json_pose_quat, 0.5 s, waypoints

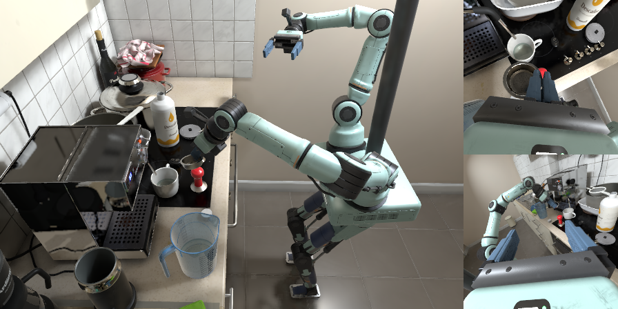R 232 -197 328, 42 89 -17, 89 -44 -13, 94. L 497 168 175, 45 -31 -84, -57 -82 0, 8. Camera 382 857 788, 1 -74 -67, -100 -2 0
{"right": {"position": [0.232, -0.197, 0.328], "rotation": [0.381, -0.672, -0.365, -0.521], "gripper": 0.094}, "left": {"position": [0.497, 0.168, 0.175], "rotation": [0.085, 0.915, -0.285, 0.274], "gripper": 0.008}}

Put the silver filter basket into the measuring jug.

{"left": {"position": [0.482, 0.381, 0.197], "rotation": [0.051, 0.938, -0.298, 0.168], "gripper": 0.000}}
